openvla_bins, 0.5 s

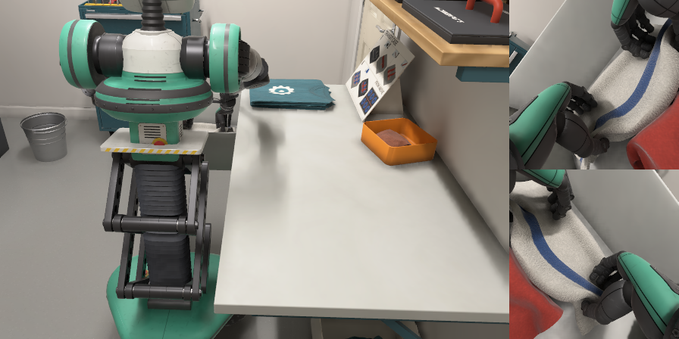R -152 -175 2039, 0 92 39, -30 -37 88, 38, tips 16 21 124, 21 74 125, 4 74 125, -12 71 122, -28 73 109. L -316 -186 2045, -6 79 62, -35 56 -75, 56, tips 15 -11 124, 21 -82 125, 4 -82 125, -13 -83 121, -28 -85 109. Base. Camera 1520, 2 -86 -51

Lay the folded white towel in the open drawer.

128 126 129 128 128 128 101 128 127 129 128 128 128 128 127 129 128 127 128 128 127 128 128 126 129 128 128 128 150 128 128 128 128 128 128 128 128 128 128 128 128 128 128 128 128 128 128
